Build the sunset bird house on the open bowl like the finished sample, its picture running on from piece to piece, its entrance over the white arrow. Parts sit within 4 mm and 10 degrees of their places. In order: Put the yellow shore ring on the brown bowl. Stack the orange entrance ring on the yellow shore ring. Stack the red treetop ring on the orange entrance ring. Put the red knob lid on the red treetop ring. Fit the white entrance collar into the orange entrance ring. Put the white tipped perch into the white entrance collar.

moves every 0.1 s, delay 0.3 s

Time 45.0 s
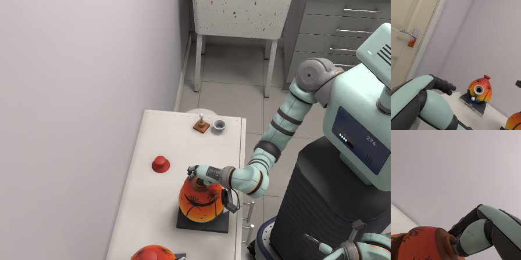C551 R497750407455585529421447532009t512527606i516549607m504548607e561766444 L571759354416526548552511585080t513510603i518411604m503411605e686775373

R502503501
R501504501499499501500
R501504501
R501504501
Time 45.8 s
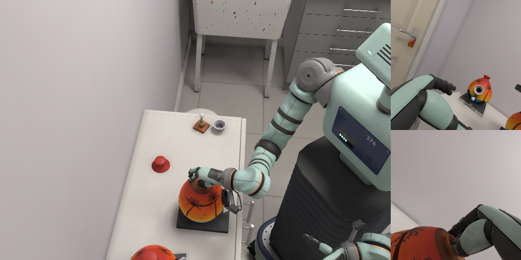C551 R498754407452584525422446532009t512527606i516549607m504548607e562768447 L571759354416526548552511585080t513510603i518411604m503411605e686775373

hold
hold
R499499501500500499500t502522492i500489496m500492496
R498499502499500498500t501509498i500495499m500496499
R497500502497499496500t500499500i500501500m501500500
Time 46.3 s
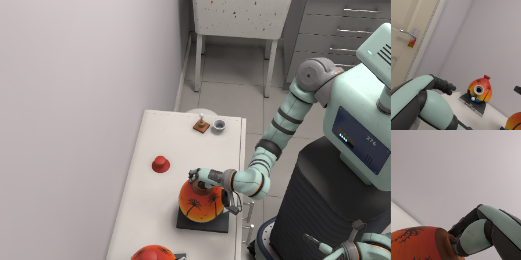C551 R498755407452584525422446532009t513527606i516549607m504548607e562769447 L571759354416526548552511585080t513510603i518411604m503411605e686775373

R497500502495499493500m501501500
R498500502494499490500t500499500i500501500m500502500e498496494
R499499501492499487500t500499500i499503500m500502500e497495492
R501498500492499486500t500497499i499505499m500504499e498494490
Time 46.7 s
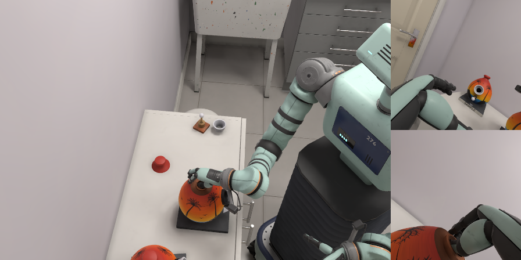C551 R497755407455586523420449532011t513526606i516550607m503549607e562768447 L571759354416526548552511585080t513510603i518411604m503411605e686775373

R503496500493499487500t500494498i500513498m500509498
R503494500494500489500t500492498i501514496m500511498e499493487
R504491499495500490500t500494499i502509497m500507499e497491487
R504487500497500492500t500499500i502501499m500502500e498490486
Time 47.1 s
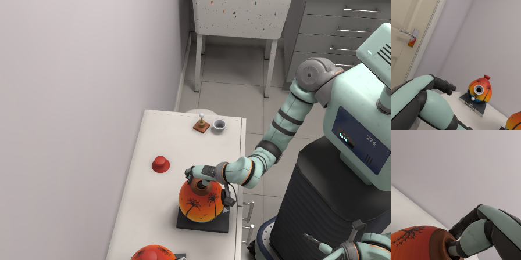C551 R497755407470595513412468536018t513522606i515553608m504552607e562766443 L570759354416526548552511585080t513510603i518411604m503411605e686775373

R504485500498500495500t500503500i501496501m500499500e499491486
R504484500i501496501m500498500e498492489
R504484499500500499500e497492491
R503489500
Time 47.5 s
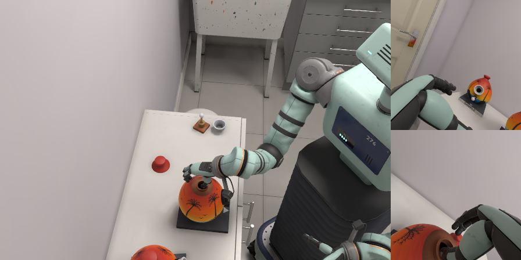C551 R499752406485599506409484537034t513516604i517563604m504561605e561763437 L571759354416526548552511585080t513510603i518411604m503411605e686775373

hold
hold
hold
R492490502499501501500t500494500i500506500m500507500e489494501
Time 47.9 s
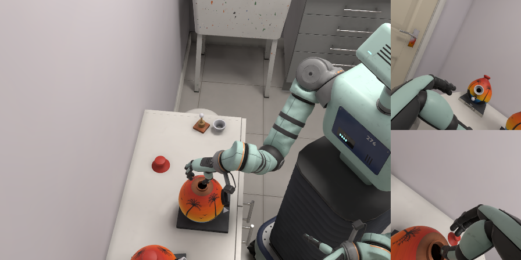C551 R500746405488599505408487537028t513519604i518560605m504559605e561760433 L571759354416526548552511585080t513510603i518411604m503411605e686775373

R483483504498502502500t500488500i500512500m500512500e478489504
R476491514494505504500t500488500i500512500m500513500e477496516
R473504525489508506500t500491500m500508500e480506530
R475512531487509507500
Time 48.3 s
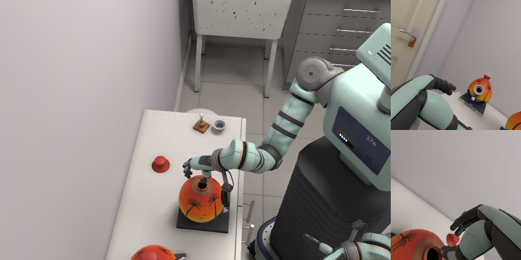C551 R498744406487599504409486538033t513517604i518562605m504562605e559759433 L571759354416526548552511585080t513510603i518411604m503411605e686775373

R478516532487510508500
R481518532487511508500
R483519532487511508500e499514544
R485520532487510508500e502513546
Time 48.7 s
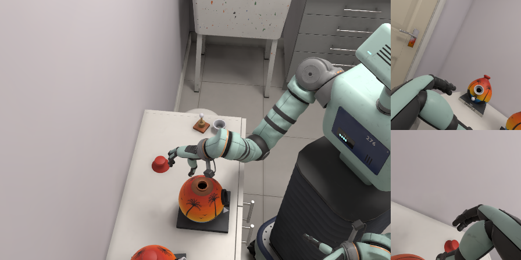C551 R486746416477597491415485551053t513506604i518572605m504572605e551760444 L570759354416526548552511585080t513510603i518411604m503411605e686775373

R486521532487510507500e506512543
R487522533487510507500e509510541
R488522533487511508500e512509540
R490523532487511508500e514508537
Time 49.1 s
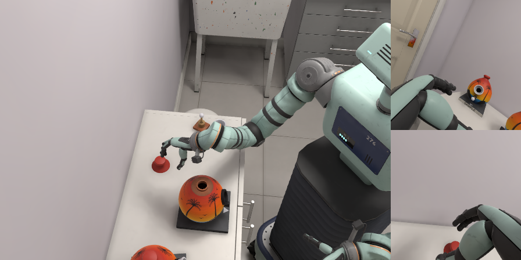C551 R479755429463590478427487567054t513506604i518572605m504572605e551766463 L571759354416526548552511585080t513510603i518411604m503411605e686775373

R492524531487510508500e517507534
R495525531488509507500e519506532
R498526528490508506500e520505528
R500525518494505504500e515503519
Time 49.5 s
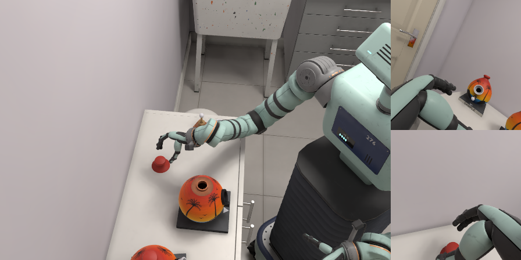C551 R473766443449580468440494580054t513506604i518572605m504572605e556770480 L571759354416526548552511585080t513510603i518411604m503411605e686775373

R500522508497502502500e509501511
R500513502e504501505
Re501500501
hold
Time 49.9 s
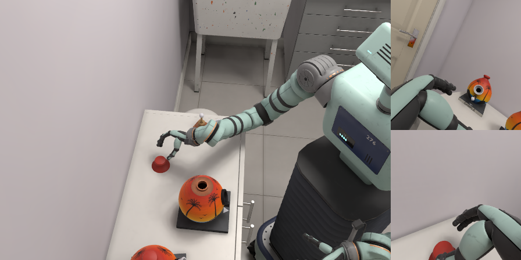C551 R472777453440571464448499585054t513506604i518572605m504572605e564773492 L571759354416526548552511585080t513510603i518411604m503411605e686775373

hold
hold
hold
R501498499
hold
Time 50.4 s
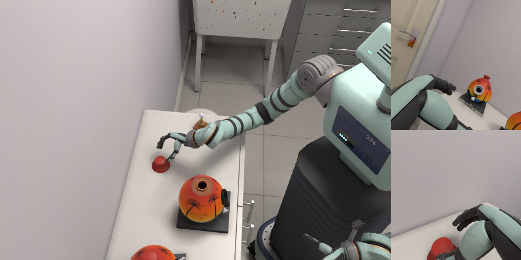C551 R472779453439571464448500586054t513506604i518572605m504572605e566773493 L570759354416526548552511585080t513510603i518411604m503411605e686775373

hold
hold
R498505498
R496512496
R495514495
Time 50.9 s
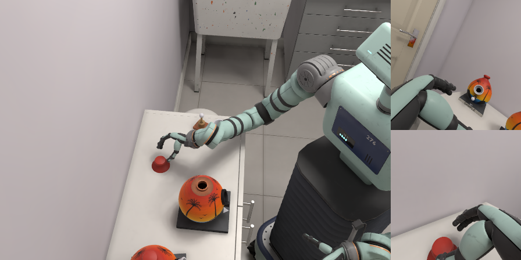C551 R472779453439571464448500586054t513506604i518572605m504572605e566773493 L570759354416526548552511585080t513510603i518411604m503411605e686775373

R495512496
R496508497
R497505498
R498503499e496498501
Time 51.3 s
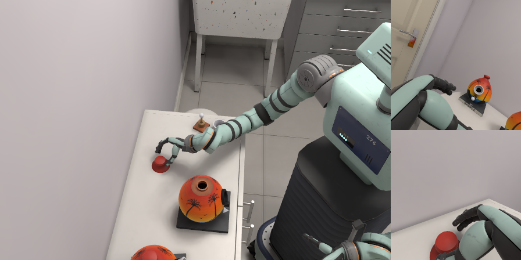C551 R469785451439571464448500586054t513506604i518572605m504572605e565773492 L570759354416526548552511585080t513510603i518411604m503411605e686775373

R499502499
hold
hold
hold
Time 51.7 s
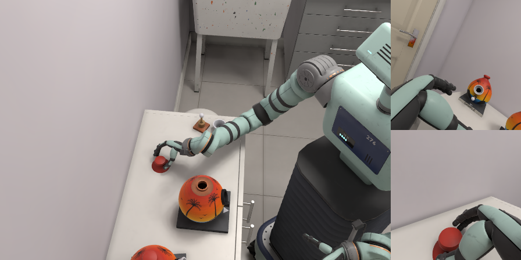C551 R468788451439571464448500586054t513506604i518572605m504572605e564772492 L570759354416526548552511585080t513510603i518411604m503411605e686775373

Rt500506500i500495500m500495500
hold
Ri500495500m500495500
Rt500505500i500495500m500495500
Rt500504500i500495500m500495500
Rt500504500i500495500m500495500
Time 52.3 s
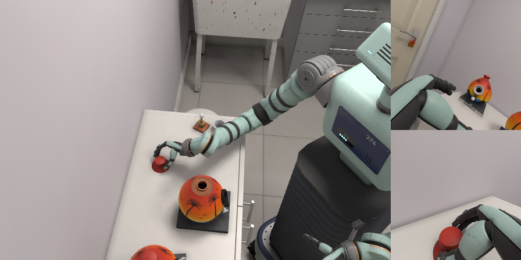C551 R468788450439571463448500586047t513509604i518569605m504569605e563772492 L570759354416526548552511585080t513510603i518411604m503411605e686775373

Rt500504500i500498500m500495500
Rt500499500i500501500m500495500
Rm500495500
Rt500501500i500499500m499500500
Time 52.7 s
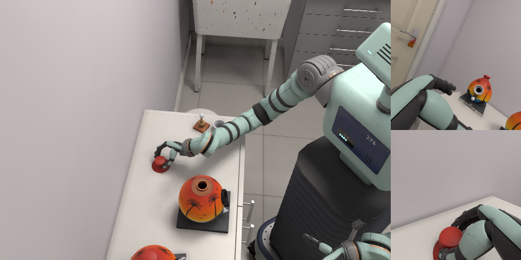C551 R468788450439571464448500586038t513514605i518564605m504563605e563772492 L570759354416526548552511585080t513510603i518411604m503411605e686775373

Rt500509499i500494499m500499499
Rt500512498i500493499m500499499
R501497500t500509499i500495499
R501494500t501509498i499495499m500497499
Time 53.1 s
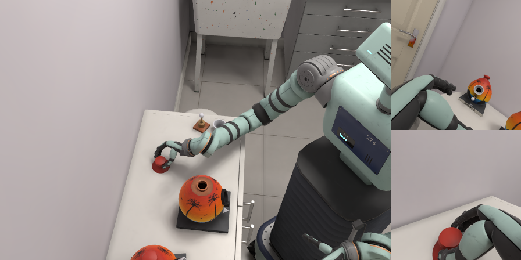C551 R468788450439571464448500586037t513512605i518565605m504560606e563772492 L570759354416526548552511585080t513510603i518411604m503411605e686775373

R501490500t501510498i499493499m500496499
R501487500t501511498
R501486500i500492499
R501488500t501513498i500491499m500495499
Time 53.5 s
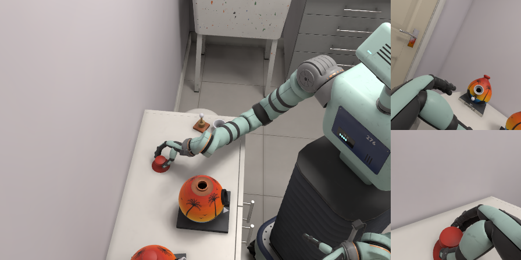C551 R468787450439571464448500586034t512515604i518563605m503561605e563772492 L570759354416526548552511585080t513510603i518411604m503411605e686775373

R501491500t501513498i500490498
Rt501514498
Rt501515497i499488497m501494498
hold
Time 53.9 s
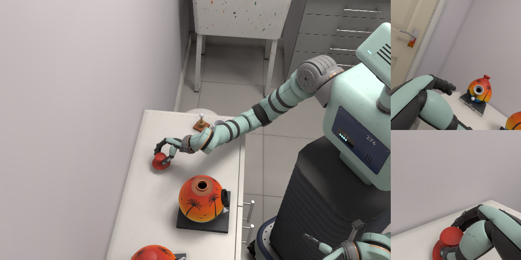C551 R468783450439571464448500586031t513517604i518563605m503559605e563772491 L570759354416526548552511585080t513510603i518411604m503411605e686775373

hold
R502486499
R504474497500499500500e494498497
R508467492501496500500e493498496
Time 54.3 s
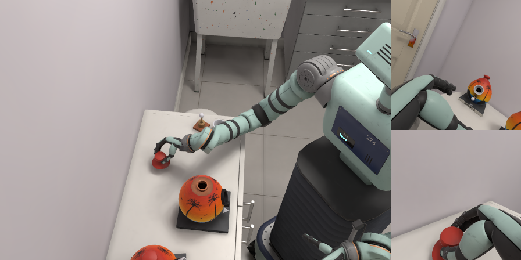C551 R468782450439571463448500586031t512517604i518562605m504559605e563772491 L570759354416526548552511585080t513510603i518411604m503411605e686775373

R512463486502494501500e494499492
R517462480502492501500e495499487
R521463476502491501500e495500484
R523465472502490501500e495500480
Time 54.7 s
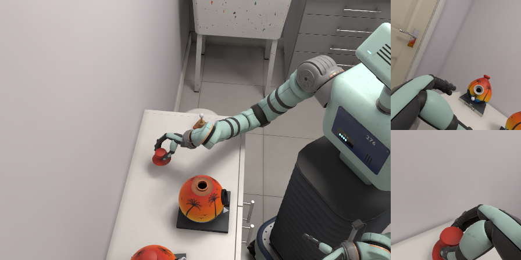C551 R469773449441571462446499584030t512517604i517562605m504559605e561772489 L570759354416526548552511585080t513510603i518411604m503411605e686775373

R524467470502490501500e496500477
R525469469502490501500e497499474
R526472469502490501500e497499472
R528474468502490501500e498499471
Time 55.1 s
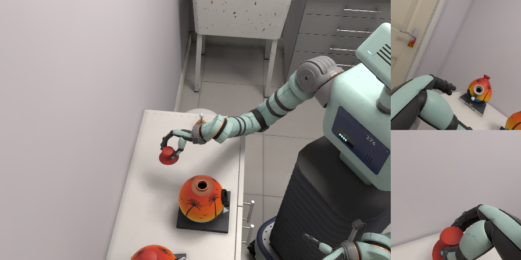C551 R477758438445572457435496576030t512517604i517562605m504559605e559772482 L570759354416526548552511585080t513510603i518411604m503411605e686775373

R528475467502490501500e498497471
R528478466501490501500e495494477
R528482467501490501500e496494478
R526489470502492501500e502497478
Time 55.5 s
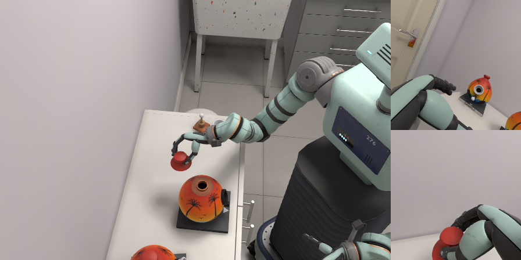C551 R489746424451572452425492565030t512517604i517562605m504559605e557771470 L570759354416526548552511585080t513510603i518411604m503411605e686775373

R523496474501494501500e506500483
R515506484e505502497
R507513493e503504509
R502509499
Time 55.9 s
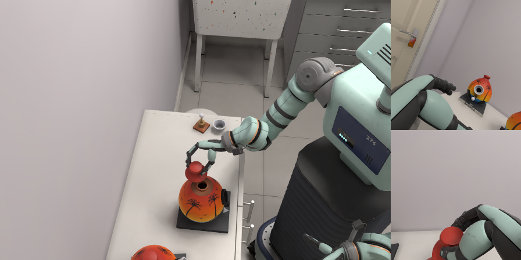C551 R500739409456573447417489554030t512517604i517562605m504559605e557769460 L570759354416526548552511585080t513510603i518411604m503411605e686775373

R501503501
hold
hold
hold
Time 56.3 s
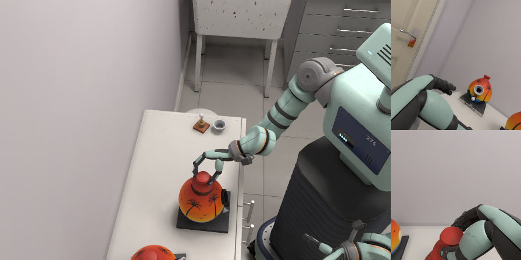C551 R504742404457573446415489552030t512517604i517562605m504559605e558771461 L571759354416526548552511585080t513510603i518411604m503411605e686775373

R500498501500499500500
R500499501500499501500t502516497i500489498m500495499
R500501501
R500503501500500502500
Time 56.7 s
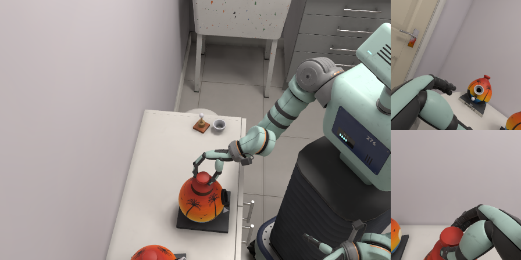C551 R504743404458573446415489552030t512517604i517562605m504559605e558771461 L571759354416526548552511585080t513510603i518411604m503411605e686775373

R500503501
R500504501500499501500
R501504501
R501504501
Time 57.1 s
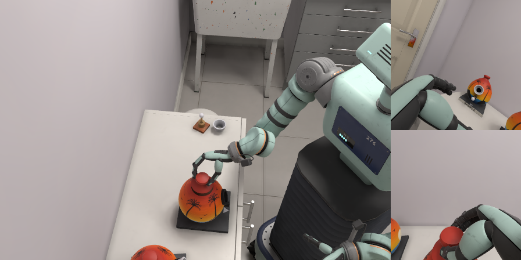C551 R504744404456572446415487551030t513518604i518562605m504559605e558771463 L571759354416526548552511585080t513510603i518411604m503411605e686775373

R501504501
R501503501
R501502501
R501502500
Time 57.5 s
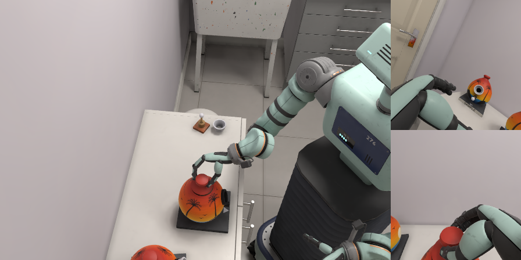C551 R503747404457572446415487551030t513518604i518562605m504559605e558771466 L571759354416526548552511585080t513510603i518411604m503411605e686775373

hold
hold
R500498502
R499498503
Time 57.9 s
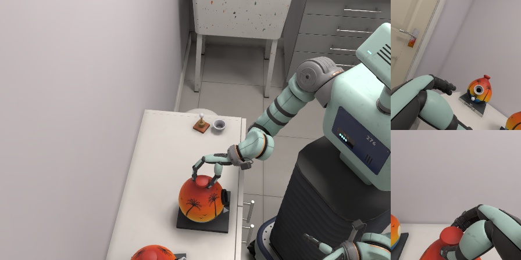C551 R503748404457572446415487551030t513518604i518562605m504559605e558772468 L571759354416526548552511585080t513510603i518411604m503411605e686775373

R499498502
hold
hold
Rt501511498i500491499m500496499
